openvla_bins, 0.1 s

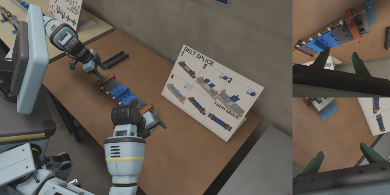R 25 142 861, 45 40 80, 82 -53 -19, 100. L -218 -125 1091, 48 48 74, -5 -82 57, 60. Base. Camera 1789, 0 -65 -76

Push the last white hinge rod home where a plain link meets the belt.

128 128 128 128 128 128 231 127 125 129 130 129 131 140 128 128 128
